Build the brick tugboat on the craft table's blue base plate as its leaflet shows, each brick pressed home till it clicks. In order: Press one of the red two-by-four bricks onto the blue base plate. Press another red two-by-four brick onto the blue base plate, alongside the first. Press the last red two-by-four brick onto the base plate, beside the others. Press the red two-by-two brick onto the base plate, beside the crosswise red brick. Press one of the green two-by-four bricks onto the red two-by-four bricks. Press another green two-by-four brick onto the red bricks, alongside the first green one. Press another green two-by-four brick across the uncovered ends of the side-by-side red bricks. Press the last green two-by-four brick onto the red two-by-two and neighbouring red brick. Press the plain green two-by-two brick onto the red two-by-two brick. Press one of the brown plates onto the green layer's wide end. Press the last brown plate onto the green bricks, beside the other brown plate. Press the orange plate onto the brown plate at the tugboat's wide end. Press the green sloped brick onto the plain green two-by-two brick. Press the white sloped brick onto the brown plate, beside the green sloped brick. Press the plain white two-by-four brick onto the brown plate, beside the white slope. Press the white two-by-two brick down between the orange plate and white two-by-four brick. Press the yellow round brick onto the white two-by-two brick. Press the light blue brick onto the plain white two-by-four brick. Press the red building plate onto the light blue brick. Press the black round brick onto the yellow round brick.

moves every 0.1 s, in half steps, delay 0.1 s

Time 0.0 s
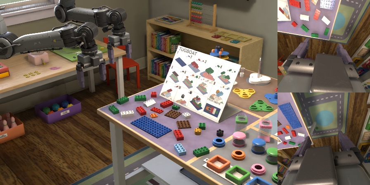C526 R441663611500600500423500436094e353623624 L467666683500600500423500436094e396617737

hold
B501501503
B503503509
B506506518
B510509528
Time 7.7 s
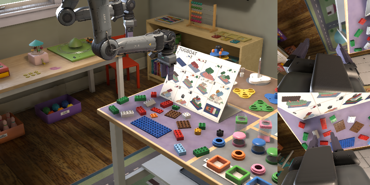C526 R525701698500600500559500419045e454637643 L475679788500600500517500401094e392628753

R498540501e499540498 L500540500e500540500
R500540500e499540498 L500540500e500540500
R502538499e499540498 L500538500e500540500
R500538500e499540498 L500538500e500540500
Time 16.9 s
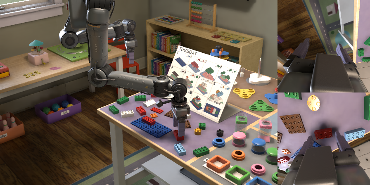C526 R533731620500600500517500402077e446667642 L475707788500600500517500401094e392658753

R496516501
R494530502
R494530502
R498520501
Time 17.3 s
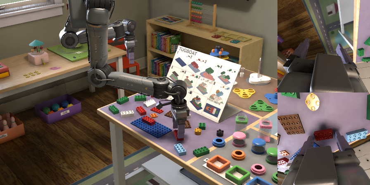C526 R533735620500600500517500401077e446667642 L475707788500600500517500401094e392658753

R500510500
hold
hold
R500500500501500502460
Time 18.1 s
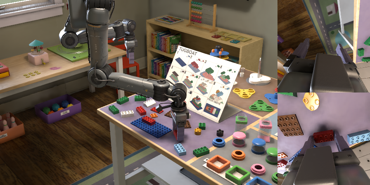C526 R532737620500600500517500401063e446667642 L475707788500600500517500401094e392658753

R500500500500500500490
R497492503500496500490
R488478508500492500490
R474468518500486500500
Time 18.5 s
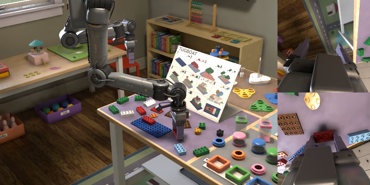C526 R531734621500600500520500402063e444667642 L475707788500600500517500401094e392658753

R455464531500478500500
R437464540500474500500
R425466548500472500500
R418472552500472500500
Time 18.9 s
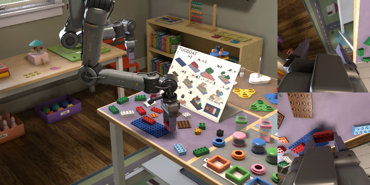C526 R521727628500600500535500406063e435666645 L475707788500600500517500401094e392658753

R416480555501472502500
R416490555501472502500
R416502555502468499500
R426520546502470499500
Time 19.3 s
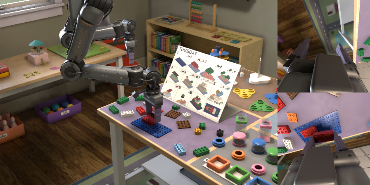C526 R503724640500600499555499416063e416659645 L475707788500600500517500401094e392658753

R445538534501478502500
R470542520501486502500
R490534507
R499522502
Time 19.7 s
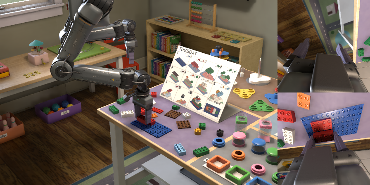C526 R492732646499600500567500426063e406654633 L475707788500600500517500401094e392658753

hold
R502502499
hold
hold
R502502499
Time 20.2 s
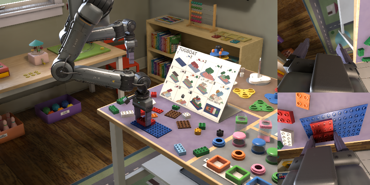C526 R492733646499600500567500426063e407654633 L475707788500600500517500401094e392658753

R504504501499498498500
R504506501
R502506499500500500500
R500508500
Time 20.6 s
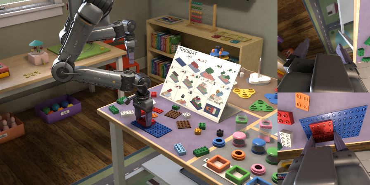C526 R493734646500600500567500426063e408654631 L475707788500600500517500401094e392658753

R498510501
R498518501
R498526501
R498524501
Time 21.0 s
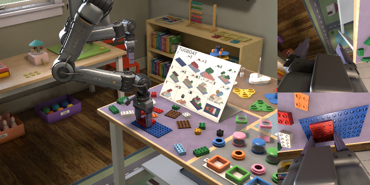C526 R493735646500600500567500426064e408655631 L475707787500600500517500401094e392658753

hold
hold
R498508501
R498502501500500500510
R498500501
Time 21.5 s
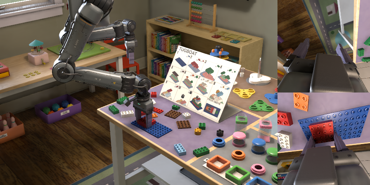C526 R493736646500600500567500426063e408655631 L475707788500600500517500401094e392658753

hold
hold
hold
hold
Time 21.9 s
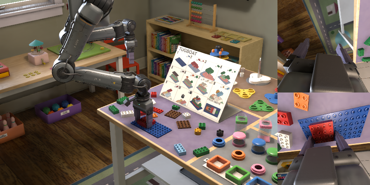C526 R493736646500600500567500426073e408655631 L475707788500600500517500401094e392658753

R500496500
R501476502
R499458511500504500500
R498458542500514500500
R496466575500524500497
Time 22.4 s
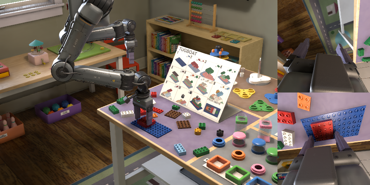C526 R493730648500600500565500424073e407654630 L475707788500600500517500401094e392658753

R495480594500526500500
R494494602501524502500
R492508597501524502500
R494516583502522499500
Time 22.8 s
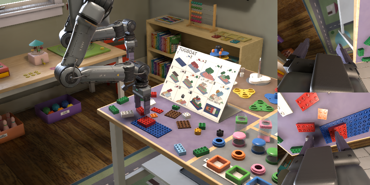C526 R492726666500600499552499415073e417656618 L475707787500600500517500401094e392658753

R495520558502516499500
R497520537502512501500
R499514517
hold
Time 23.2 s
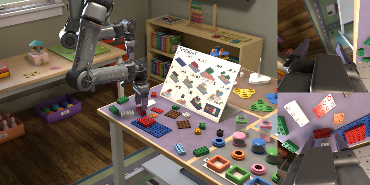C526 R491730680500600500539500408070e427660618 L475707788500600500517500401094e392658754

hold
hold
R499514502
R497528505
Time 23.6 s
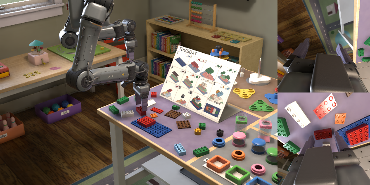C526 R491731680500600500539501408070e427660618 L475707788500600500517500401094e392658753

R497530503
R498522501499502498460
R500512500500502500460
R502504499500500500460
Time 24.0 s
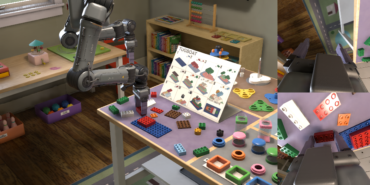C526 R490737681500600500539500408070e428661618 L475707788500600500517500401094e392658753

R498500501500498500460
R499498498500500500490
R502486493500508500490
R504474486500518500490
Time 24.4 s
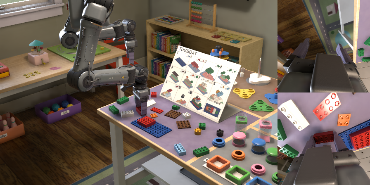C526 R490736680500600500538500408063e427661618 L475707788500600500517500401094e392658753

R509466474500530500500
R514464462500542500500
R519462446498550501500
R524462434498554501500
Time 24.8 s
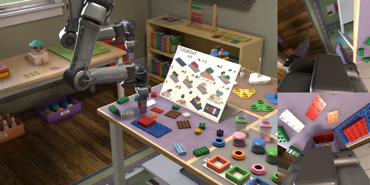C526 R493729674500600500513500401063e422659619 L475707788500600500517500401094e392658753

R527464425500556500500
R530472420500558500500
R530484420498558501500
R528494422498558499500
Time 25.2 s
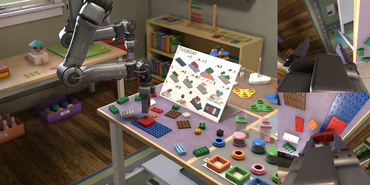C526 R499722657500600501470501405063e414658627 L475707788500600500517500401094e392658753

R526508429498556499500
R523524439500554500500
R518540457500544500500
R513550473498530501500
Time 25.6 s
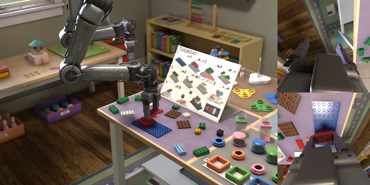C526 R504725642500600501434500425063e416659639 L475707788500600500517500401094e392658753

R505544484498516499500
R502528493
R500514500500500500500
hold
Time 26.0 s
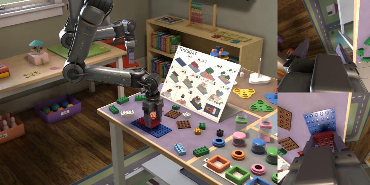C526 R505733640500600500426500433063e417660643 L475707788500600500517500401094e392658753

hold
hold
R499504502
R499506504500502500500
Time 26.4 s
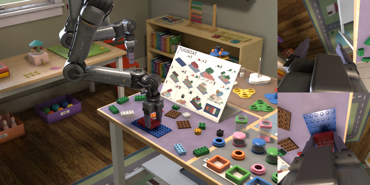C526 R505733640500600500426500432063e417660643 L475707788500600500517500401094e392658753

R499506504
R501504502
R500506500
R500510500
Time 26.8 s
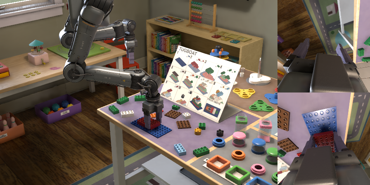C526 R505734640500600500426500433063e418660644 L475707788500600500517500401094e392658753

R500518500
R498524501
R498524501
hold
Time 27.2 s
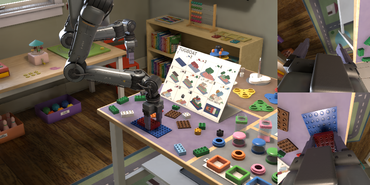C526 R505735640500600500426500433064e418660645 L475707787500600500517500401094e392658753

hold
hold
R498508501
R498502501500500500510
R498500501
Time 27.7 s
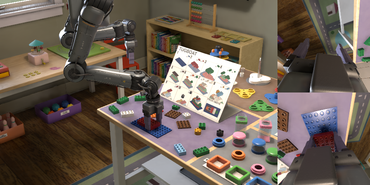C526 R505736640500600500426500433063e418660645 L475707788500600500517500401094e392658753

hold
hold
R500496500
R501478502
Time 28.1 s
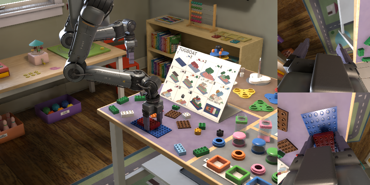C526 R504736640500600500426500433073e418660645 L475707788500600500517500401094e392658753

R501460510500496500500
R503456537500486500500
R504460566500476500472
R506472586500472500500
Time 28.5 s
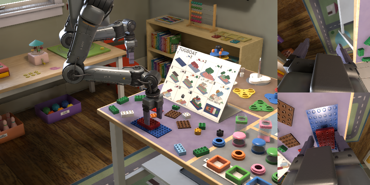C526 R505728646500600500431500428073e418660633 L475707788500600500517500401094e392658753

R507482596500472500500
R506490601502474499500
R504494601502474501500
R505498603501476502500
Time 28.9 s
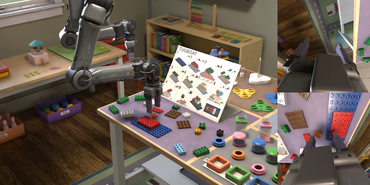C526 R506724667500600500447500415048e430663624 L475707787500600500517500401094e392658754

R506500603500478500500
R506504601502478499500
R504504601502478501500
R504506601502478501500
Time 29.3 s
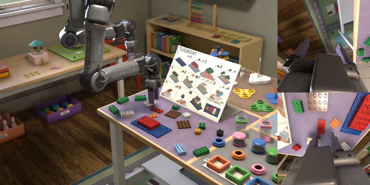C526 R507724689500600499463499407045e444666629 L475707788500600500517500401094e392658754

R506508601502478499500
R504510601500476500500
R503512599500474500500
R504514589502474499500
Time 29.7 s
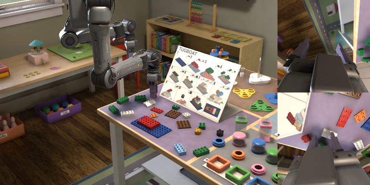C526 R508726711500600499480499402045e454667643 L475707788500600500517500401094e392658754

R504514574502476499500
R502516554502482499500
R500514535500490500500
R501510516500494500500
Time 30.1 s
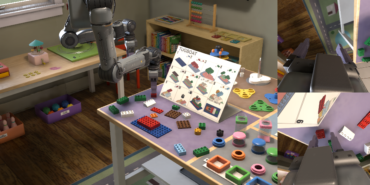C526 R508730726500600500495500400045e458666653 L475707788500600500517500401094e392658754

hold
hold
hold
R498514501
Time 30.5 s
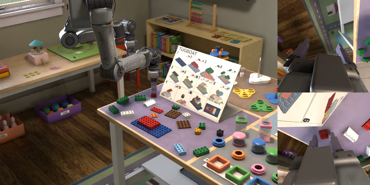C526 R509731727500600500497500400045e458666653 L475707788500600500517500401094e392658753

R496528501
R496530501
R498522501
R499512498
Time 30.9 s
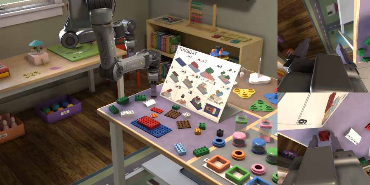C526 R508736727500600500497500400045e458666654 L475707788500600500517500401094e392658753

hold
hold
R500500500500500500460
R500500500500500500460
R500500500500500500460
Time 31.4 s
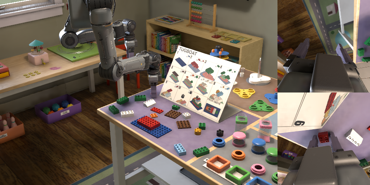C526 R508737727500600500497500400045e457666654 L475707788500600500517500401094e392658753

R500500500500500500460
R500500500500500500469
hold
R500498500500502500500
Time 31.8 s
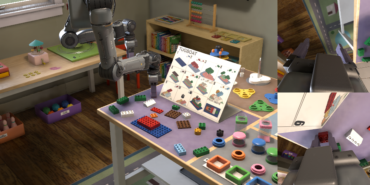C526 R508737727500600500497500400031e457666654 L475707788500600500517500401094e392658753

R501488489500506500500
R501476475500510500500
R500468452500516500500
R502468430500522500500
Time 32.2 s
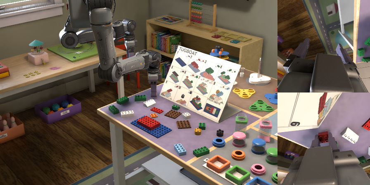C526 R508732722500600500489500401031e456667649 L475707788500600500517500401094e392658753

R503468413501524502500
R502470405500524500500
R503472401498524501500
R504476398498522501500
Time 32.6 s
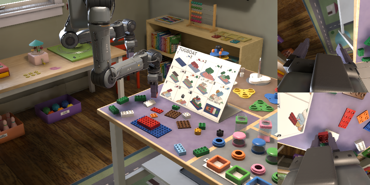C526 R509725701500600500471500404031e448667635 L475707788500600500517500401094e392658753

R504478398500522500500
R502482399500522500500
R502484399498520501500
R502488399498520501500
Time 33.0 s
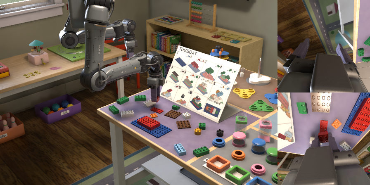C526 R509721679500600501456500410031e437665626 L475707788500600500517500401094e392658753

R502492399498520501500
R502496399498522501500
R504500398499524498500
R504506398499524498500
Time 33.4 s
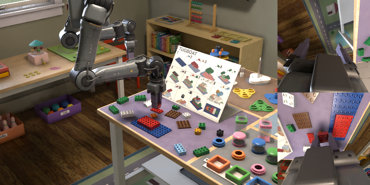C526 R510719656500600501442501419031e426662627 L475707788500600500517500401094e392658753

R503520401498526501500
R503532407498528501500
R502544432500520500500
R502552460500512500500
